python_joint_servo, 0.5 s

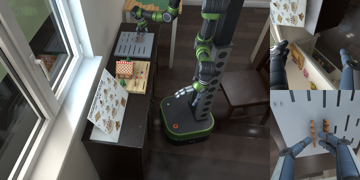R joints 46 9 74 -16 -112 -30, 342 -524 889, 12 -5 -99, 94 -31 13, 16, tips 0 -17 145, 12 16 146, -12 16 146. L joints 71 -24 137 0 -105 -71, 250 447 1091, 68 10 -73, -74 9 -67, 126, tips 0 75 145, 12 -74 147, -12 -74 147. Torso joints 819. Base. Camera 631 1220 2161, -7 -65 -76, -98 17 -5
right.servo_j([0.805, 0.163, 1.293, -0.286, -1.952, -0.527])
right.gripper.move(0.016)
right.move_thumb(0.000, -0.017, 0.145)
right.move_index(0.012, 0.016, 0.146)
right.move_middle(-0.012, 0.016, 0.146)
left.servo_j([1.237, -0.418, 2.390, 0.001, -1.835, -1.237])
left.gripper.move(0.126)
left.move_thumb(0.000, 0.075, 0.145)
left.move_index(0.012, -0.074, 0.147)
left.move_middle(-0.012, -0.074, 0.147)
torso.move(0.819)
base.move(0.000, 0.000, 0.000)

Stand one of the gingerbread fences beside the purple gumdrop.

right.servo_j([0.801, 0.205, 1.185, -0.285, -1.932, -0.503])
right.gripper.move(0.017)
right.move_thumb(0.000, -0.018, 0.145)
right.move_index(0.012, 0.016, 0.147)
right.move_middle(-0.012, 0.016, 0.147)
left.servo_j([1.235, -0.418, 2.390, 0.000, -1.835, -1.235])
